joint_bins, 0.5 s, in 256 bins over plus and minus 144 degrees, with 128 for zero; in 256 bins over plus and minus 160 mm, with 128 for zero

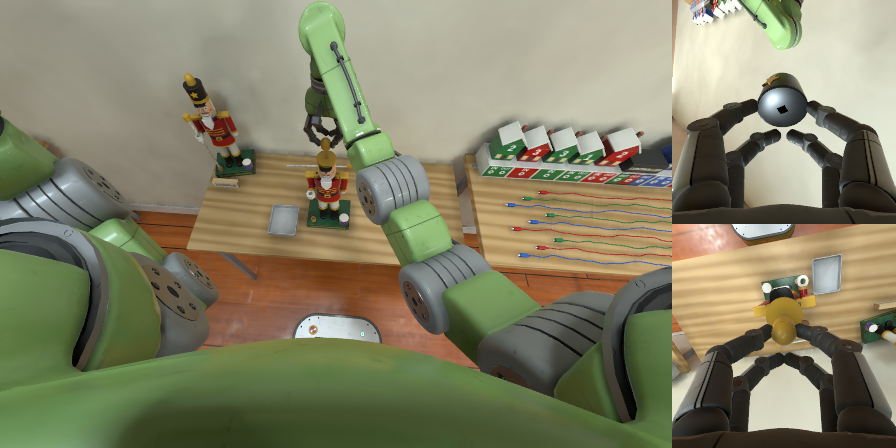R joints -28 40 43 32 65 -153 10, 589 70 423, 0 0 -100, 13 99 0, 20, tips 18 -18 147, 18 18 147, -18 7 143, -18 -7 144. L joints 49 29 85 67 141 -137 -25, 432 235 878, 74 -61 -30, 58 79 -20, 51, tips 18 32 147, 18 -36 146, -18 -11 142, -18 11 142. Torso joints 828. Base. Camera 95 7 933, 43 3 -90, 8 -100 0

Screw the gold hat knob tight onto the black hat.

127 130 122 133 132 124 98 10 128 128 128 128 128 128 128 128 128 128 127 128 128 128 128 128 128 128 128 75 128 128 128 128 128 128 128 128 128 128 128 128 128 128 128 128
